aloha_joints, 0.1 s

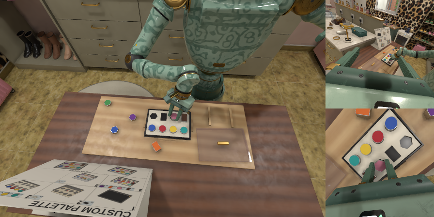R joints 41 37 -50 124 83 -141 -39, 442 -215 840, 31 -19 -93, -51 -86 1, 30. L joints 23 63 20 140 -94 64 -23, 402 207 1197, 54 -81 -22, -83 -55 -2, 110. Torso joints 291. Base. Camera 782 -223 1484, -50 -6 -86, -9 100 -2
[0.393, 1.094, 0.351, 2.447, -1.635, 1.120, -0.394, 1.00, 0.713, 0.650, -0.874, 2.160, 1.444, -2.463, -0.681, 0.27, 0.291, 0.000, 0.000, 0.000]

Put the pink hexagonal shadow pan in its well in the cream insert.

[0.393, 1.094, 0.351, 2.447, -1.635, 1.120, -0.394, 1.00, 0.703, 0.648, -0.875, 2.151, 1.416, -2.442, -0.701, 0.00, 0.291, 0.000, 0.000, 0.000]
